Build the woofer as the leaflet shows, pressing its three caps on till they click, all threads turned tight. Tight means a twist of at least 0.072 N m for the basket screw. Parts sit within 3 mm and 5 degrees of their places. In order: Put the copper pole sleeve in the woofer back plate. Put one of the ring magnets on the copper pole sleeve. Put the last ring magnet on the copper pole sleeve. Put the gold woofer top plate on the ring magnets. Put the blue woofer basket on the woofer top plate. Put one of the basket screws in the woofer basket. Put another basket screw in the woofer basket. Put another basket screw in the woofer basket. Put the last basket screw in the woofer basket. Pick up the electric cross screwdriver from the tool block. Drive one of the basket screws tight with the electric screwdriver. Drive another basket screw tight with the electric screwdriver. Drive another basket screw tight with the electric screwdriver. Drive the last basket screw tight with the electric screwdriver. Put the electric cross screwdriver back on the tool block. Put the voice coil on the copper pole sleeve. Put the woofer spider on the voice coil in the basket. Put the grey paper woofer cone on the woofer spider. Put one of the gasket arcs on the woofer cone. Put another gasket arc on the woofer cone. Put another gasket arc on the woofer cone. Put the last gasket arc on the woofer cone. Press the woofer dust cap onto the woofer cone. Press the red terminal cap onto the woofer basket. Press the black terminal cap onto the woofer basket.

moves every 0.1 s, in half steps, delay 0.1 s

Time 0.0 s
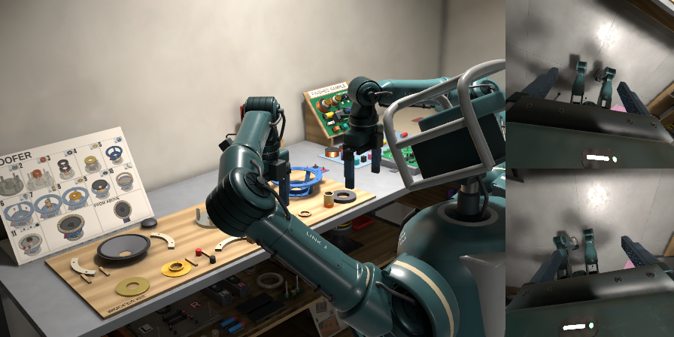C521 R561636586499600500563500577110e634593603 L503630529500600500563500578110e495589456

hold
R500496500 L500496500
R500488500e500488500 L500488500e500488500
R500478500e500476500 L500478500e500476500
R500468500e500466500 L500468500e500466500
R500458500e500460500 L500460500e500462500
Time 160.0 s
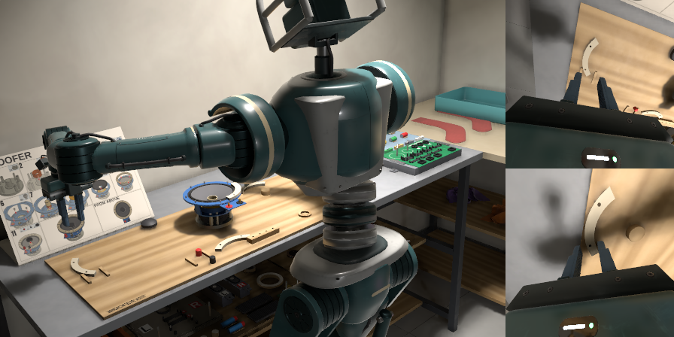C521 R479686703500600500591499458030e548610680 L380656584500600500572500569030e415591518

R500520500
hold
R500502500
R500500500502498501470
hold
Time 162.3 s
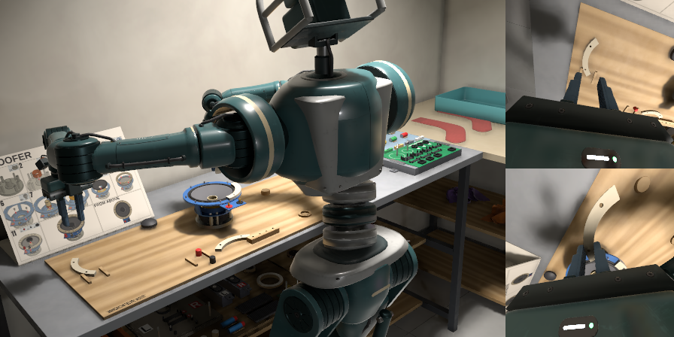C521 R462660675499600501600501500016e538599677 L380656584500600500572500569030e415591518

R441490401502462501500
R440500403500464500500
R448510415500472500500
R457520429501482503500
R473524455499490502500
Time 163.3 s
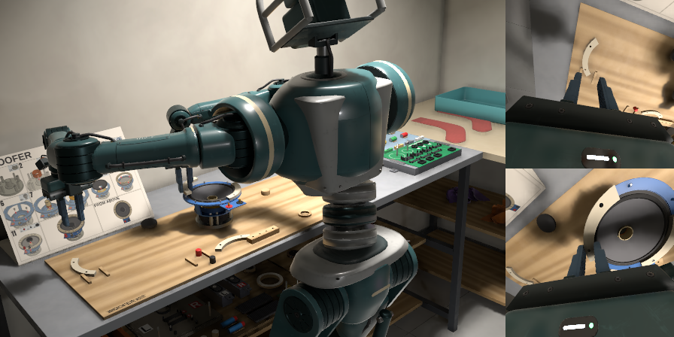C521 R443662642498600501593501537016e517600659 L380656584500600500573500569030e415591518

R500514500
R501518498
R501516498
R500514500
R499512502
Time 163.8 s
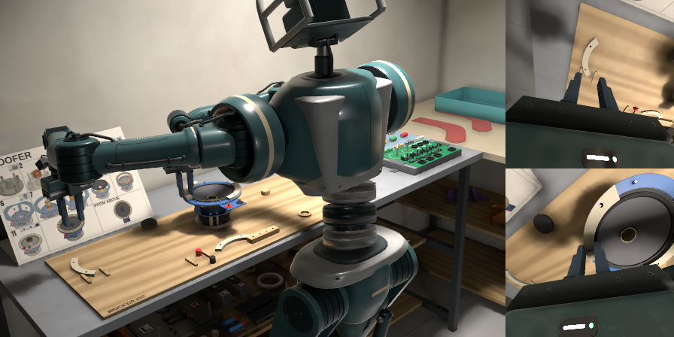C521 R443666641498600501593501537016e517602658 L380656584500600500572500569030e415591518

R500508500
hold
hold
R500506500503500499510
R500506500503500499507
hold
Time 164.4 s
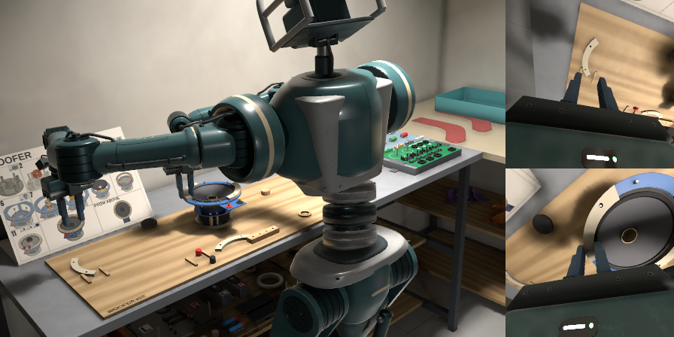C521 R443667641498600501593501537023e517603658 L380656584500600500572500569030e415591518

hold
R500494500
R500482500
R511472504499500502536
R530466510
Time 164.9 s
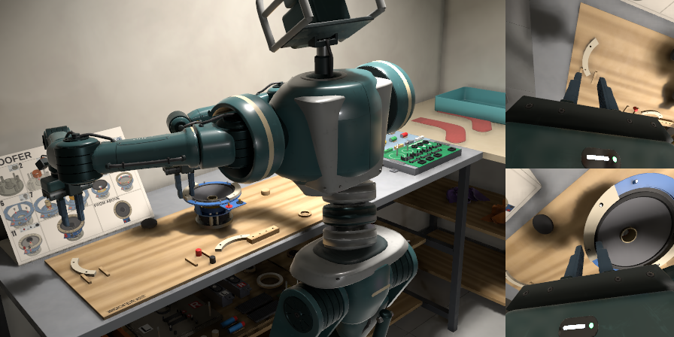C521 R443665641499600502593501537023e517602658 L380656584500600500572500569030e415591518

R557468519
R586474528
R607482534499500497500
R617486536
R621490538
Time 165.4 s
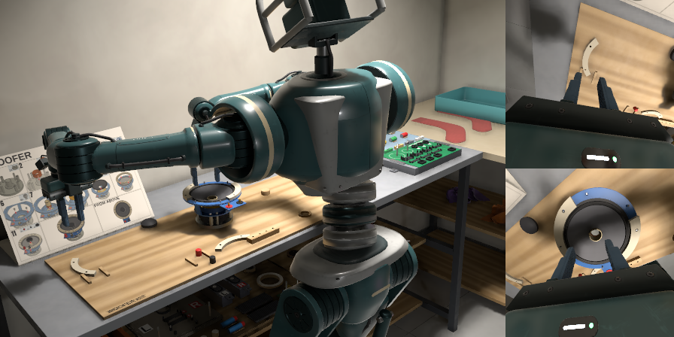C521 R461658647498600502593502537059e532598674 L380656584500600501573500569030e415591518

R619494537
R619496537499500497500
R619496537
R621498538499500497500
R620500539
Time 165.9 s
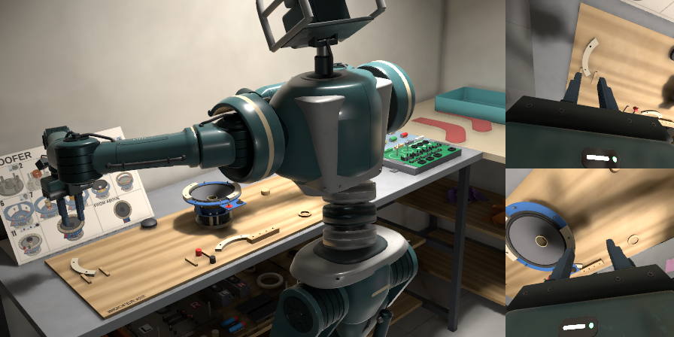C521 R493656658498600501593501537059e564596687 L380656584500600501573499569030e415591518

R619500537499500497500 L498506499
R619500537497500497500 L496518499
R619502537 L495540496
R619504537 L491566494
R611504534 L490582494
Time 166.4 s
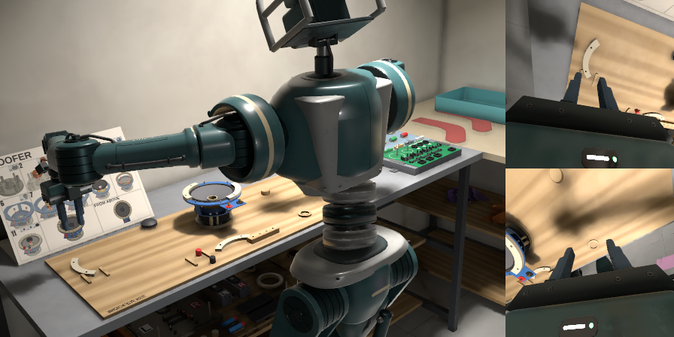C521 R526655669499600500593501537059e600595685 L380660584500600500573500569030e415592519

R601502532 L488588491
R576502524 L490572494499500502500
R552502516 L493550495e499510513
R527502509 L497526497500500500500
R511500504 L498510499
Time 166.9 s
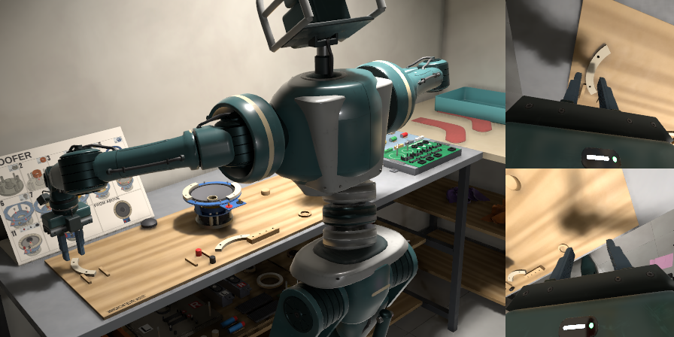C521 R549656676499600501593500537059e625593672 L377680582500600500573500569030e414598523

hold
hold
hold
L502506501
L504516501
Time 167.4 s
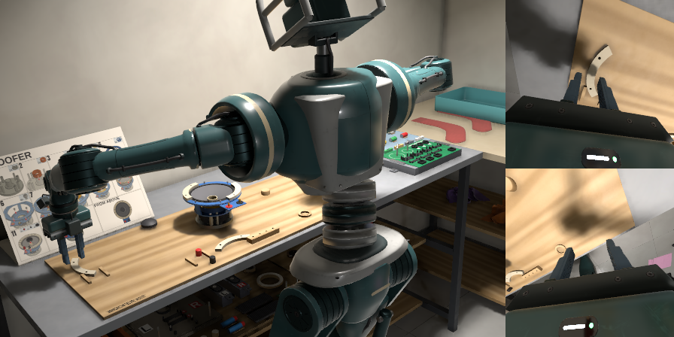C521 R551656677500600501593500537059e626592671 L377681582500600500573500569030e414598523

L504528501
L504534501
L504528501
L502518501
L500508500
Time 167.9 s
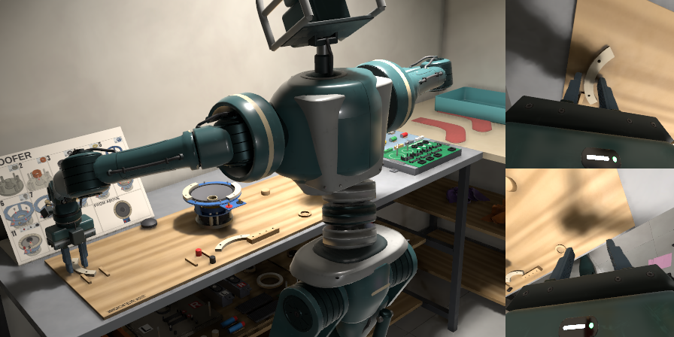C521 R551656677500600501593500537059e626592671 L378688582500600500573500569030e414601525

hold
hold
L500500500500500500470
hold
L500502500
hold
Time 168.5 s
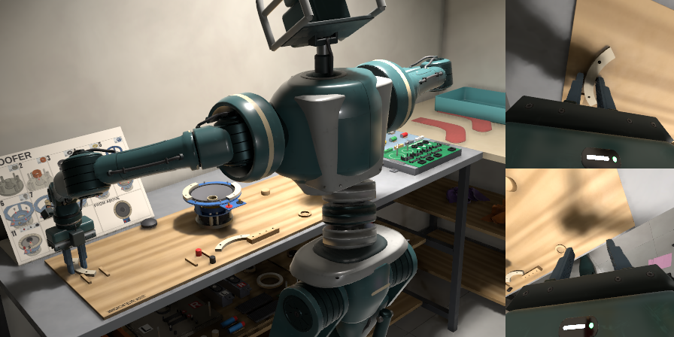C521 R551656677500600501593500537059e626592671 L378689582500600500573500569020e414601526

hold
hold
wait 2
L500488500
L502474501
L513460510500498500500
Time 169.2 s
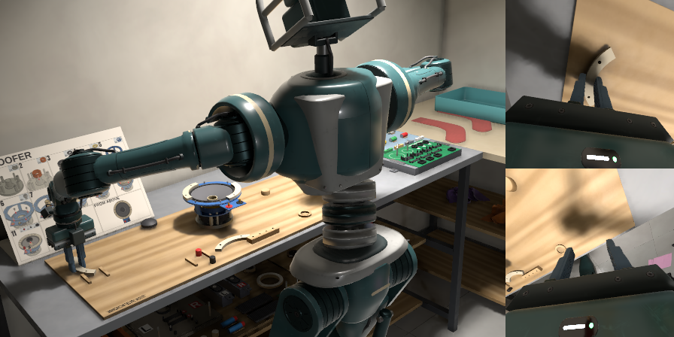C521 R551656677500600501593500537059e626592671 L378687582500600500573500569016e414601525

L532452522500494500500
L559450536500488500500
L580450547500480500500
L596452556500474500500
L602458558500472500500e494480526
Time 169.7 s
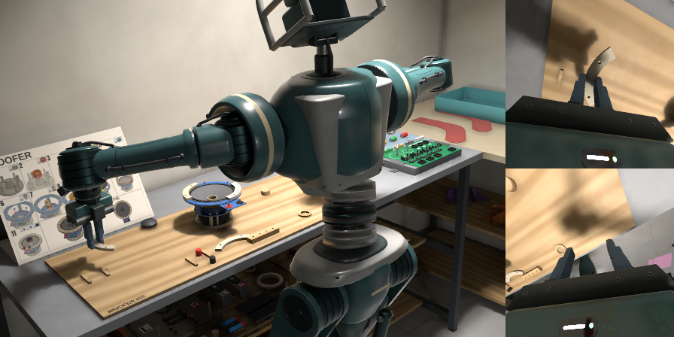C521 R551656677500600501593500537059e626592671 L393674591499600500564501577016e414597523

L601464560501470498500
L601466560501468498500
R500500500 L602468558499468497500
L604470559500468500500
L603474561500470500500
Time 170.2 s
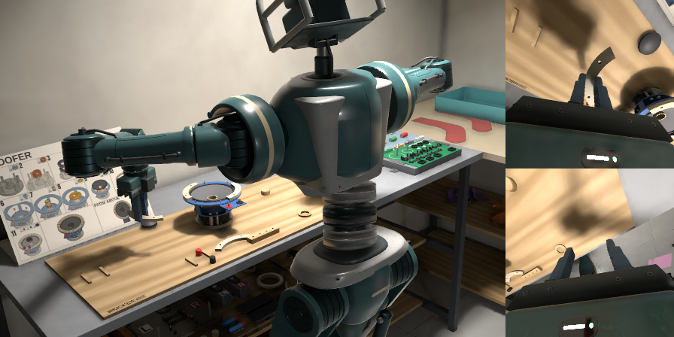C521 R551656677500600501593500537059e626593671 L420665607499600500539501592016e413593534

L605476561501470498500
L605482559501470498500e512490589
L604486559500470500500e519492592
L594494555500476500500
L579504545501486498500
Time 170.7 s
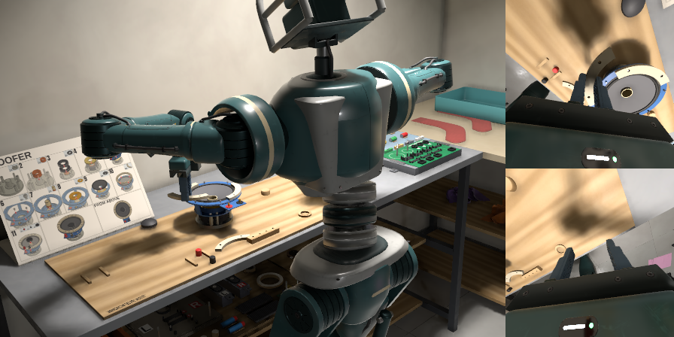C521 R551656677500600501593500537059e626593671 L446660622498600499515501599016e415592557

L553512530501492498500
L528516516
L510512506
hold
hold
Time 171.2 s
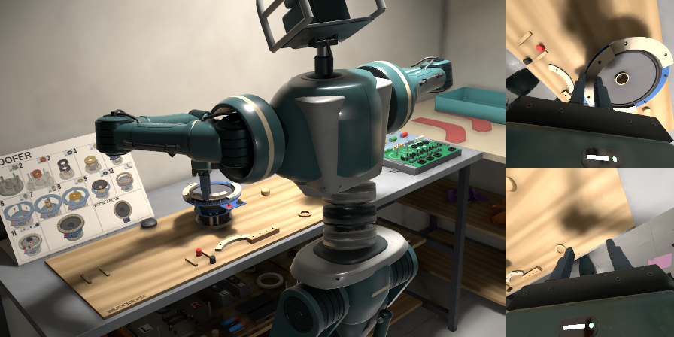C521 R551656677500600501593500537059e626593671 L459662630499600499507501600016e420594569

L501506498
L501512498499500497500
L501516498
L500516500
L500514500
L500512500
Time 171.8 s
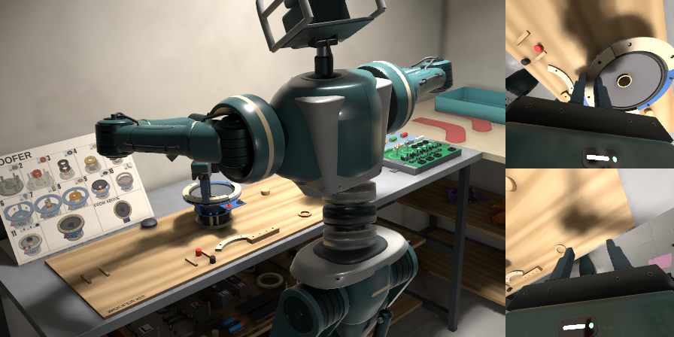C521 R551656677500600501593500537059e626593671 L459665630500600499507501600016e420596569

hold
hold
hold
L500504500500500500510
L500504500500500500508
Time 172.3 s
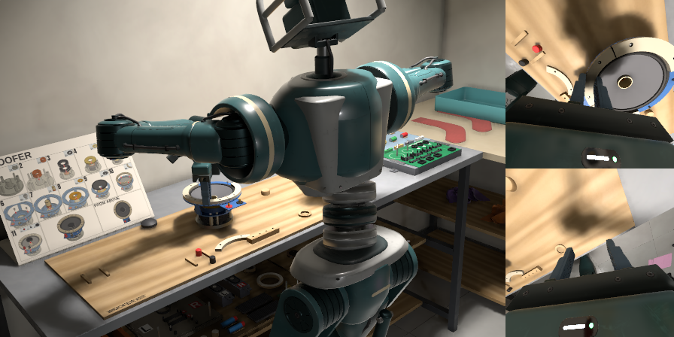C521 R551656677500600501593500537059e626593671 L459666630499600499507501600016e420596569

hold
hold
L500494500
L500484500
L502470494500496500506
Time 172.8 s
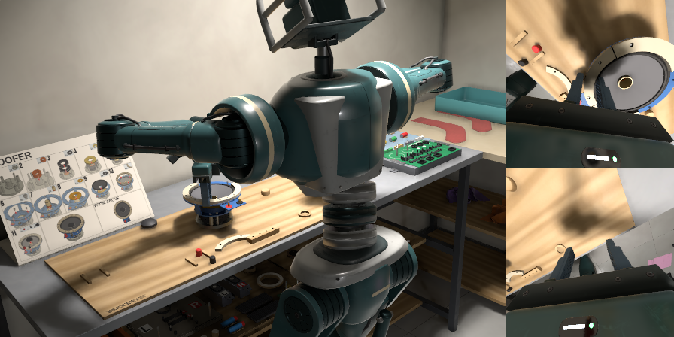C521 R551656677500600501593500537059e626593671 L459666630499600499507501600024e420596569

L508458486500488500500
L517464474500472500500
L525486460500458500500
L530514452501446498500
L531536450501438498500e494514483
